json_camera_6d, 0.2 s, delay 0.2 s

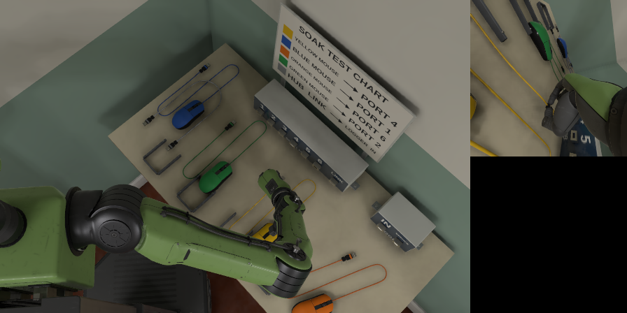R 129 84 1412, 36 -2 93, -70 -66 26, 2, tips 17 35 106, 19 59 107, 6 45 62, -10 44 55. Base. Camera 1376, -1 -35 -94
{"arm": {"position": [0.129, 0.084, 1.412], "rotation": [-0.612, 0.749, 0.253, -0.702, -0.662, 0.262], "gripper": 0.002, "thumb": [0.017, 0.035, 0.106], "index": [0.019, 0.059, 0.107], "middle": [0.006, 0.045, 0.062], "ring": [-0.010, 0.044, 0.055]}, "base": [0.000, 0.000, 0.000]}

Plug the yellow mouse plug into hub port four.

{"arm": {"position": [0.133, 0.074, 1.400], "rotation": [-0.662, 0.724, 0.193, -0.649, -0.683, 0.334], "gripper": 0.000, "thumb": [0.018, 0.043, 0.101], "index": [0.020, 0.051, 0.102], "middle": [0.006, 0.045, 0.062], "ring": [-0.010, 0.043, 0.055]}, "base": [0.000, 0.000, 0.000]}
